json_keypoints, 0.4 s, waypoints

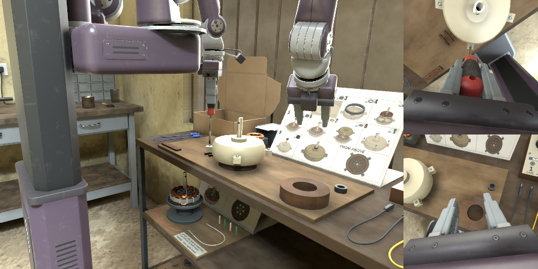R 388 -293 221, 58 28 -76, 45 -89 2, 46. L 357 61 230, -1 0 -100, -73 -69 0, 31. Base. Camera -242 -705 352, 57 78 -24, 81 -59 1
{"right": {"points": [318.0, -326.8, 312.1, 373.3, -263.5, 220.3, 403.0, -322.5, 221.3]}, "left": {"points": [357.7, 60.5, 350.1, 338.0, 43.2, 230.2, 375.4, 78.5, 230.0]}, "base": [0.0, 0.0, 0.000]}

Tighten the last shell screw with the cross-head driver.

{"right": {"points": [318.0, -326.6, 312.1, 373.4, -263.7, 220.0, 403.0, -322.7, 221.3]}, "left": {"points": [355.7, 59.3, 348.5, 333.0, 61.9, 228.8, 375.3, 58.3, 228.2]}, "base": [0.1, 0.1, 0.000]}
